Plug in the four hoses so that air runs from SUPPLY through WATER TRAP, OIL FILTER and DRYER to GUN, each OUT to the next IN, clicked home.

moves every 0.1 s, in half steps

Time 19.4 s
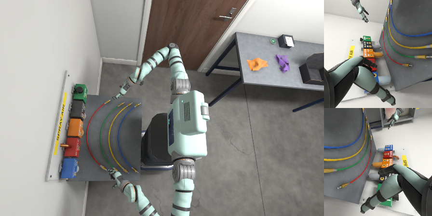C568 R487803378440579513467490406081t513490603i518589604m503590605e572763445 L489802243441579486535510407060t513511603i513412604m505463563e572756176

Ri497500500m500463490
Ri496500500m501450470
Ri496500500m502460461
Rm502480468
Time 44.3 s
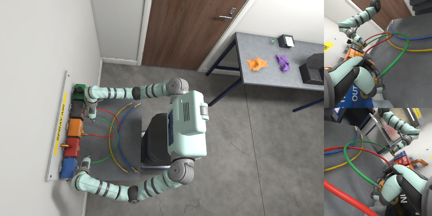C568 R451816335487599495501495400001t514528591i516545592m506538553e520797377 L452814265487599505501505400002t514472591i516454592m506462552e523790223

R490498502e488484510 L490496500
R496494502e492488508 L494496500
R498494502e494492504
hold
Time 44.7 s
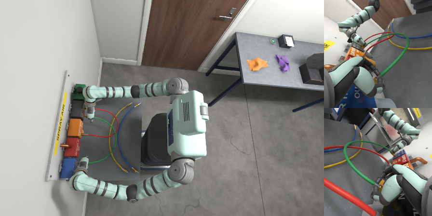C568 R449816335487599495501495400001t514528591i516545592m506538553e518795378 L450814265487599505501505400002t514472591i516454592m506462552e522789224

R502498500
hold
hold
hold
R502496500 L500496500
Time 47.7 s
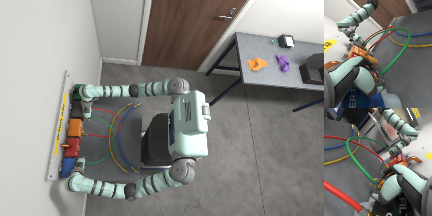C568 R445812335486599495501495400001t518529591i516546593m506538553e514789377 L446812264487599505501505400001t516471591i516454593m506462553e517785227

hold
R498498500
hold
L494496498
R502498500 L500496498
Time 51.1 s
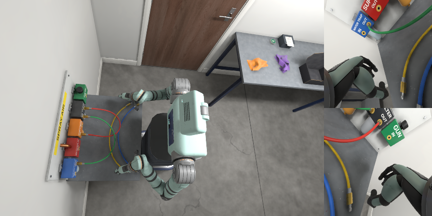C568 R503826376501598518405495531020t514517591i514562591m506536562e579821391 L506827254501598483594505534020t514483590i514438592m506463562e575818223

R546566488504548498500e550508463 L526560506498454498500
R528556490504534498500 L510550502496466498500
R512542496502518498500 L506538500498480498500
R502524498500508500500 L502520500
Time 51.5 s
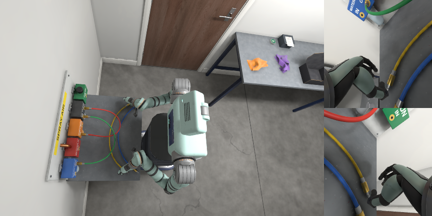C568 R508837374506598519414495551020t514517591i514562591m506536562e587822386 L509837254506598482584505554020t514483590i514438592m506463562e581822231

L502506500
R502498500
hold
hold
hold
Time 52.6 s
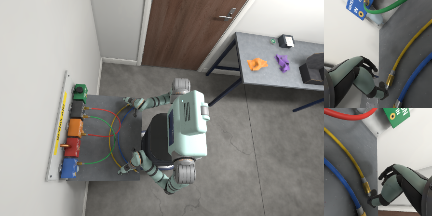C568 R508838374505598519414495552020t514517591i514562591m506536562e587822386 L509838254506598482584505553020t514483590i514438592m506463562e581821231

R490506492t500505500i500495500 L490508508t500495500i500505500
R480518486 L482518516498498500500
R482526488 L482526514t501495500i501505500e480498496
R488530492i500495500 L488532508i501505500
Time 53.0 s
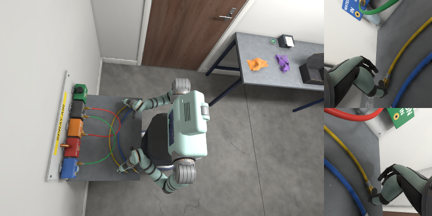C568 R505842372506598519415495552014t514521591i514558591m506536562e585822385 L506842257506598481584505554014t514479591i514442592m506463562e578821231

R494528494t500502500i500495500 L496530504i501505500
R500524498500500500500 L502522500t500499500i500505500
R502514500t501502500i501495500e498498514 L502512500t500498500i500505500
R502504500t501503500i501495500 L502506500t500497500i500505500
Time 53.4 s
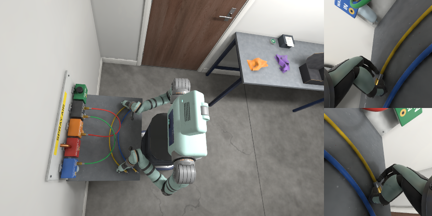C568 R504847371506598519415495552009t514523591i515553592m506536562e584822388 L505848257506598481584505554009t514477591i515448592m506463562e577821229

Rt500503500i500495500 Lt500496500i501505500
Rt500503500i500495500 Lt500498500i501505500
R502498500t500504500i501495500 Lt500499499i500502498
Rt500500499i500499500 Lt501496497i501505496m500500498
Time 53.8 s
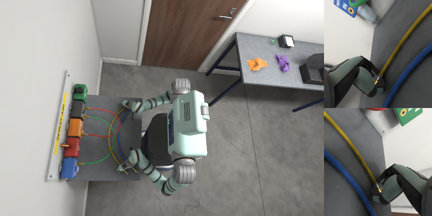C568 R504848371506598519415495552004t515526591i515548592m506536562e584822388 L505848257506598481584505554005t514475591i516452592m506463562e577821229

Rt500503498i501496498 Lt501493496i501506495m500500497
Rt500507496i501493495m500500498
Rt501511495i502490493m500500497 Lt500492498i501507498m500500497
Lm500500497
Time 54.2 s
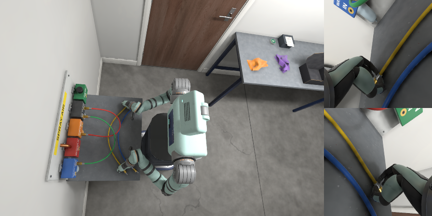C568 R504848371506598519415495552002t514527590i516546591m506536560e584822388 L505848257506598481584505554002t515473589i516454590m506463559e577821229

Rt501511495i502489494m500500497
Rm500500497 Lt501491496i501508496m500500497
hold
Rt502512495m500500497
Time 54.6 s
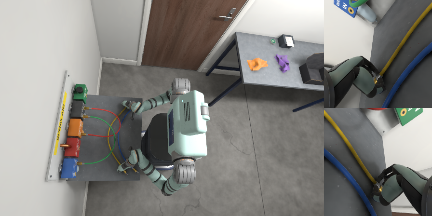C568 R504848371506598519415495552001t514527590i517546591m506537557e584822388 L505848257506598481584505554002t514473590i515454591m506463556e577821229

R500486500500498500500 L500486500i502508496m500500498
R500472500500496500500 L500470500500504500500
R502444500500482500500t502512494i502488493m500500498 L502442500500520500500e492494486
R502412500500462500500 L502412500500538500500e484488466
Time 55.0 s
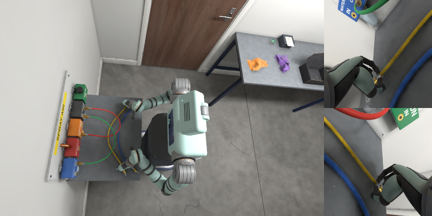C568 R504842371505598519411495546001t514528590i516546591m506537555e583822388 L505841257505598481587505548002t514473590i518454592m506463554e576820228

R490400506500454500500 L496400496500546500500t502490496i500509495m500499499e474484462
R474402514500454500500 L486402492500548500500t503489495i500510494
R458406522500454500500m500501499e436490527 L466404484500546500500t503488494
R450410525500456500500e422484529 L446406475500544500500
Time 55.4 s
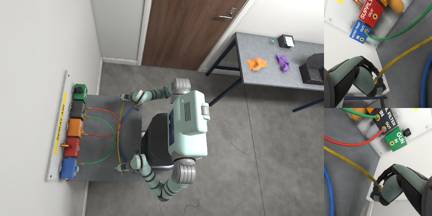C568 R498821374498598519401495512001t514527590i516546592m506537553e574820395 L501820255498598481599505515002t515473590i516454592m506462553e568817221

R456412516500454500500 L448410491502546500500
R472418500498450500500 L466414520502550500500e426468483
R490440486498450502500 L487434550502552500500e434474495
R504464478498450502500 L505462576502552500500e450486513
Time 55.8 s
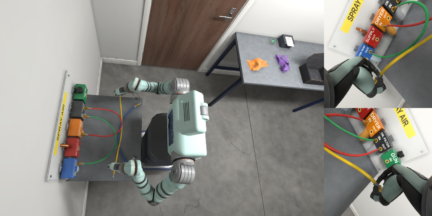C568 R491804374491598517403495476002t514527590i516546592m506538553e559815399 L492803259491598484597505478002t515473590i516454592m506462553e553810217

R500484480498448500500 L503482588502552500500e460494524
R486494486496448498500 L489490586502552500500e462492526
R470500492496448498500 L471494578502552498500e460490528
R458502496498448500500 L459496572504552498500e458490532
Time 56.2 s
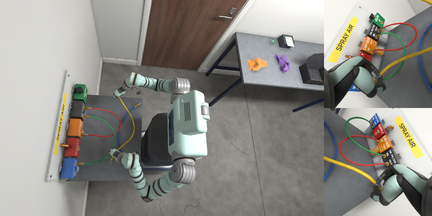C568 R488803371486598511420495440002t514527590i516546592m506538553e556812403 L489800277486598489581505442002t515473590i516454592m506462553e543808223

R454500498498448500500e460486500 L455496568504552498500e458488534
R454500500498448500500e454480500 L457496566502552500500e456484538
R454500500500448500500e452476499 L457496568502552500500e456480542
R456502500500450500500e448474497 L457496568502552498500e453478548
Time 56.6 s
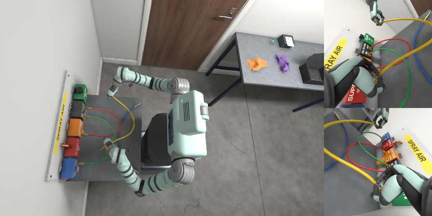C568 R476804371484599504450495414002t514527590i516546592m506538553e546808403 L479800292484599496552505415002t515473590i516454592m506462553e533804231

R456506500500450500500e446472495 L455498568502552498500
R456510500500448500500e444468493 L453504568502550498500
R456510498500450500500e444464489 L451514565502548498500
R456514498500454500500e444464483 L451524563502548500500e457458548
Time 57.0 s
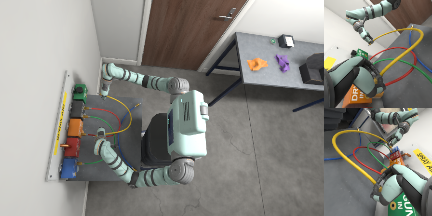C568 R466806370485599497487495401002t514527590i516546592m506538553e534801402 L468801307486599502516505401002t515473590i516454592m506462553e522797243

R454518498500468500500e450472473 L449538561502532500500e458452532
R452522495 L443550557500512500500e462452530
R460520496 L452548545500502502500e472460528
R474514498 L468534530e482472520
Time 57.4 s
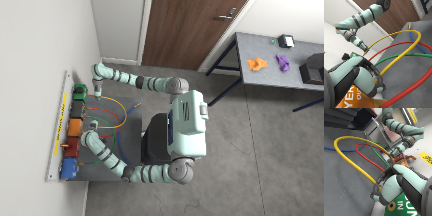C568 R455812370487599494501494400002t514527590i516546592m506538553e525796396 L456810319487599505500505400002t515473590i516454592m506462553e514787250

R488506498 L486520514e490482510
L496508504e494488500
Le496492498
L502500498
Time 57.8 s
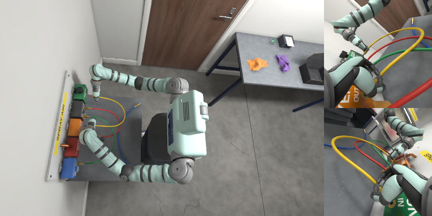C568 R454813370486599494501494400002t514527590i516546592m506538553e524796394 L454813322486599505501505400002t515473590i516454592m506462553e512784250

R502496500
hold
hold
hold
L504496498
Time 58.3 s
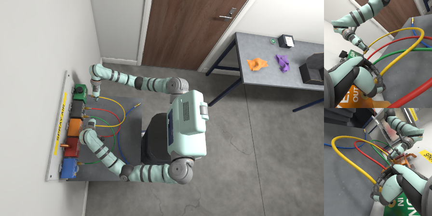C568 R454813370486599495501495400002t514527590i516546592m506538553e524796395 L454813322486599505501505400002t515473590i516454592m506462553e512784250

R506496496 L506496496
hold
hold
hold
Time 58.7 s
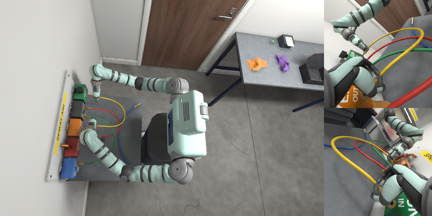C568 R454813370486599495501495400002t514527590i516546592m506538553e524796395 L454813321486599505501505400002t515473590i516454592m506462553e512784250

R496492494 L498494502
R490490492 L494492506
R486494494 L490494504
R486496496 L488496498
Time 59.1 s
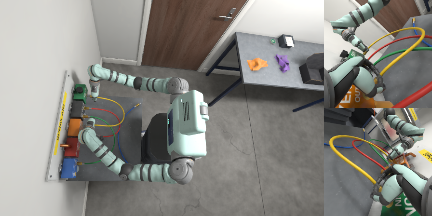C568 R451812369486599495501495400002t514527590i516546592m506538553e522795393 L452813322487599505501505400002t515473590i516454592m506462553e511782252

R488494498 L486496498
R490496500 L488496498
R492496502 L494496494
R496496504 L496496490
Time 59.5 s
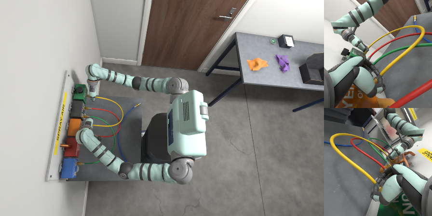C568 R449812369486599495501495400002t514527590i516546592m506538553e520792392 L449813322487599505501505400002t515472590i516454592m506462553e510781253

R492496504 L490496492
R486498502 L484496496
R482498500 L484498498
R484498498 L484500496
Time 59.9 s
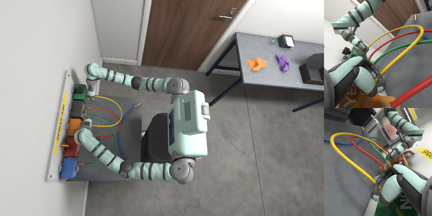C568 R447812370486599495501495400001t515528590i516546592m506538553e518790392 L447812321486599505501505400002t516472590i516454592m506462553e509779255

R490498498 L488500496
R494496498
Lt499489495i502511493
hold
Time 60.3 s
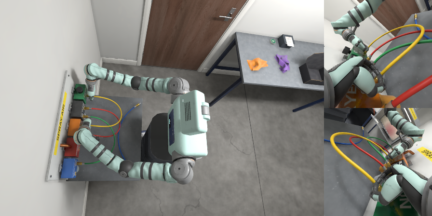C568 R446812370486599495501495400001t516528590i516546592m506538553e518790391 L447813321486599505501505400002t516472590i516454592m506462553e509778256

hold
Rt500515493i503486491 L490498496t500486493i502513491
R494498500t501522487i505480484 L484498494t501479488i503519485
Rt501523485i505479482 L478498494t501478486i504520483
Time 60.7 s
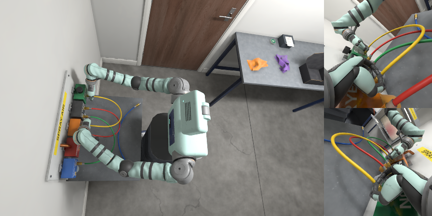C568 R446812370486599495501495400001t516528590i516546592m506538553e517789391 L446812321486599505501505400001t516472590i516454592m506462553e509778256

R490498500i505478481 L474498492t502477485i505521482
R484498498t502523485 L478498494
R480498498i505478481 L482496496
R476500500 L486496496
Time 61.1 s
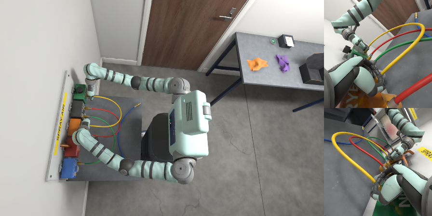C568 R445812370486599495501495400000t516529590i516546592m506538553e516788391 L445812321486599505500505400001t516472590i516454592m506462553e508776258

R474498500 L490498496
R478498498 L490498496
R482496496 L492498496
R488496496 L494498496
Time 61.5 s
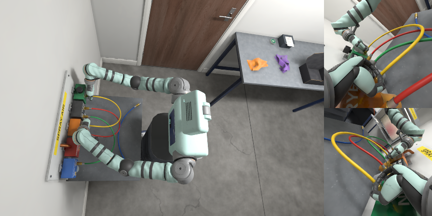C568 R445812370485599495501495400000t517529590i516546592m506538553e516787390 L445812321486599505501505400001t516471590i516454592m506462553e509777257

R496496498
L496498496
R496498496 L496498496
R496496496500500500500
hold
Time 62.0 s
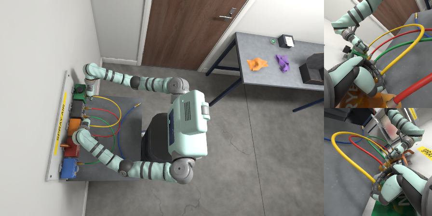C568 R445812370485599495501495400000t516529590i516546592m506538553e517788391 L445813321486599505501505400001t516471590i516454592m506462553e509777256

hold
R502496498 L502498496
R506496498 L508498496
R502496496 L504498496
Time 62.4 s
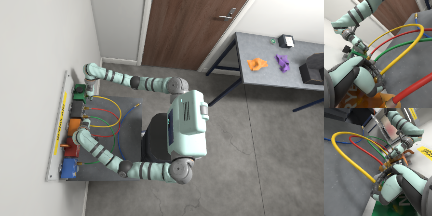C568 R445813370486599495501495400000t516529590i516546592m506538553e517789391 L446813321486599505501505400000t515471590i515454592m506462553e509778255

R498496496 L498496496
R496496498
hold
L496496498
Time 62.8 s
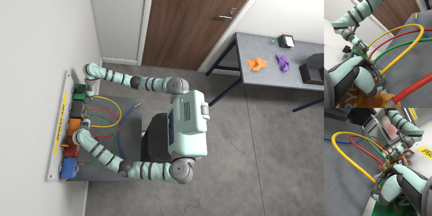C568 R445813370486599495501495400000t516529590i516546592m506538553e517789391 L446813321486599505501505400000t515471590i515454592m506462553e509778256

hold
hold
Rt502518489i504482487 L498494496t502483490i504518487
R498492498t500507497i501493496 L500490496t500494497i501507496
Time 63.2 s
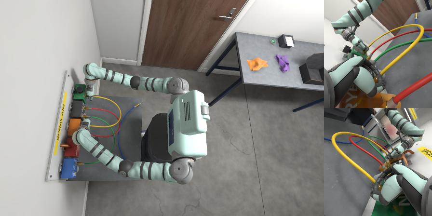C568 R445812370486599495501495400000t516529590i516546592m506538553e517789391 L446812321486599505501505400001t516471590i516454592m506462553e509778256

R502478498t500499500i500501500 L504474494t500501500i500499500
R512464500500502500500t500499500 L514458486500496500500t500501500
R536450502500514500500t500498499i500501499e522518520 L538448464500486500500t500502499i500499499
R564452503500528500500t499495500i499507500m500499503 L565454443500472500500t499506500i499492500m500501503
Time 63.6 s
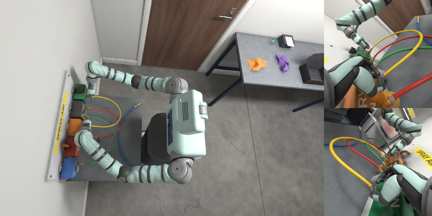C568 R449805371485599496493495400003t516527590i516547592m506538553e519790394 L450805316486599503509505400003t515473590i515452592m506462553e510779248

R580468501500542500500t498490500i498512499m500499506 L579472429500460500500t499511501i499487499m500502506
R586486503500550500500t498489500i499514499m500499507e576560529 L579492425502450500500t498511500i498487499m500502506
R584502503498554498500t499493500i499510499e580560517 L575504427502446498500t499507500m500501506
R580510503498554498500t499497500m499500504e582554511 L571510427500446498500i499496500m499500504
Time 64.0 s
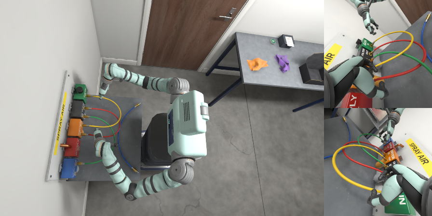C568 R467803372484599502457495410019t514517590i514561591m506536560e536803401 L467803300485599499545506411019t514483590i514439591m506464560e520788226

R578512503500554498500e582548505 L569512425500446498500
R580512503500554498500m500500502e582542501 L569510425500446498500m500499502
R580510501500554500500e580538497 L569510425498446500500e557522449
R580510503500554500500e578534491 L571510427498444500500e558520457
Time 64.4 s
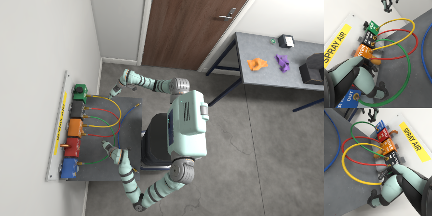C568 R484806373486599508424495435020t514517590i514562591m505536562e554813401 L482806284486599493577506436020t514483590i514438592m505463562e533793212

R570514507500554500500e572528483 L571510427498444498500e556516461
R554518513500554500500e562524475 L565510425498444498500
R532526524502554498500e548522469 L547514414498444500500
R512532532502554498500 L527518406498444500500
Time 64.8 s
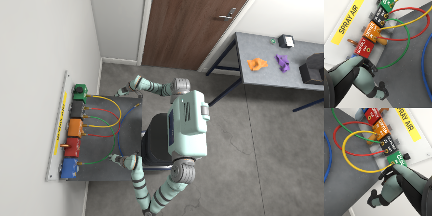C568 R494812377491599513404495472020t514517590i514562591m506536562e569819396 L494809266490599488596506473020t514483590i514438592m506463562e546797204

R508538528502554500500 L517528408498444498500
R516546524502554500500 L517538416498444498500
R530552516502554498500 L529552434496444500500
R544556506504554498500e562506479 L544564456496446500500
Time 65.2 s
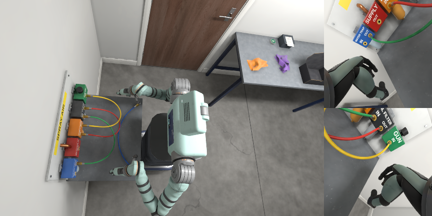C568 R499823382498599517401496513020t514517590i514562591m506536562e579822388 L499819250497599485599505514020t514483590i514438592m506463562e559800200

R562554493504548500500e574498491 L566568487496450500500
R576550481502542500500e582496481 L584564511496456500500
R584542475502536500500e580490487 L592554525498462500500
R584534471502530498500e576484491 L590546529498470498500
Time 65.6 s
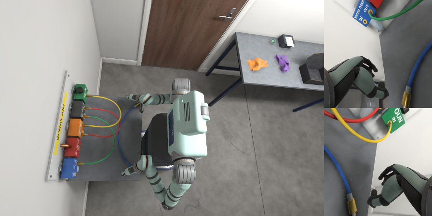C568 R516833377503598519409495542020t514517590i514562591m506536562e597821386 L517832252502599483590506544020t514483590i514438592m506463562e576812211

R568528477500516498500e564482495 L570536523498482498500
R546522484e550486495 L546528514
R522512492e528492494 L522516506
L506504502
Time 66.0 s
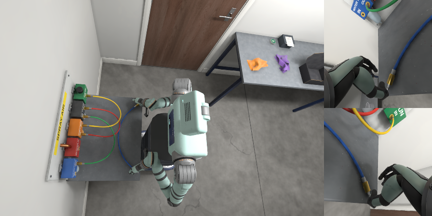C568 R525837374504598518411495546020t514517590i514562591m506536562e608818385 L526837255503598483587506548020t514483590i514438592m506463562e585815214

R498498500500502500500
hold
L500498500
hold
hold
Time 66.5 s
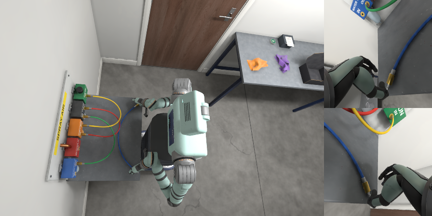C568 R525837374504598518412495547020t514517590i514562591m506536562e608818384 L526837255504598483588505548020t514483590i514438592m506463562e585815214

hold
R498500502 L498498502
R496500502 L496498502
hold
hold
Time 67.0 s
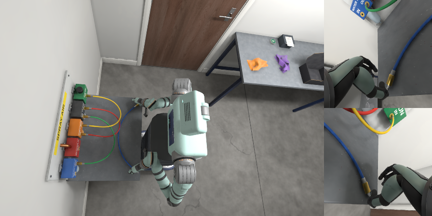C568 R524838374504598518412495547020t514517590i514562591m506536562e608818384 L525838255504598483588505548020t514483590i514438592m506463562e585815215

hold
R490508492t500505500i500495500 L490508510t500495500i500505500
R480520486 L480520518
R482528486 L482528516500498498500
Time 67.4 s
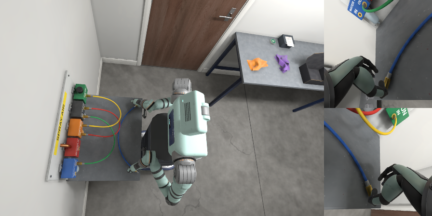C568 R521841372504598518412495547014t514520590i514558591m506536562e605819383 L523841257504598482587505548015t514480590i514442592m506463562e583816216

R488532490i501495500 L488532510i501505500
R494528496i501495500 L494530506t501498500i501505500
R498522500t501501500 L498524502i501505500
R502514500t501502500i501495500 L500514500t500497500i500505500
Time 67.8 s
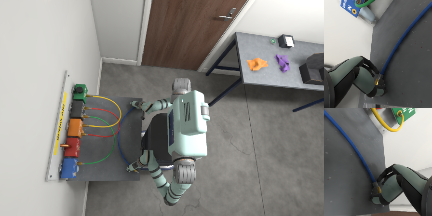C568 R520847372504598518412495547010t514522590i515553591m506536562e605819385 L521847258505598482587505549009t515477590i515448592m506463562e580815216

R502506500t501503500i500496500e498498510 Lt500497500i500505500
Rt500504500i500496500 Lt500496500i500505500
Rt500504500i500496500 L500498500t500498500
R500498500t500501500i500499500 Lt500498499i501503498m500500499
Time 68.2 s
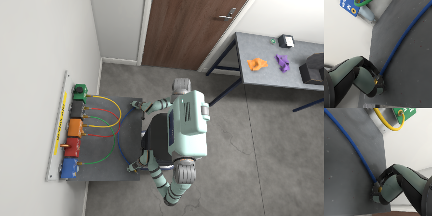C568 R520848372504598518412495547004t515526591i515549592m506536562e604819386 L521848258505598483587505549004t515474590i515452592m506463562e580815215

Rt500504498i501496498m500500499 Lt500495497i501506496m500500497
Ri501496497m500500497 Lt500494497
Rt500503498i501497498 Lt501492497i501507497m500500497
R500498500t500504499i500495499m500500497 Lt501495499i501504499m500500497
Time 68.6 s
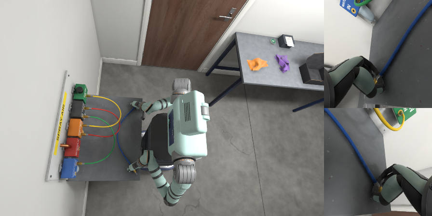C568 R520848371504598518412495547003t515527589i516548590m506536559e604819386 L522848258505598483587504549003t514473590i516454591m506463559e580815215

Rm500500497
R500496500t501505499i501495499 L500496502m500500497
R500482500t501507498i501494498m500500497 L500482502
R496466502500496500500i501494497 L498466498498504500500t501494497i500505498m500500497e498500502
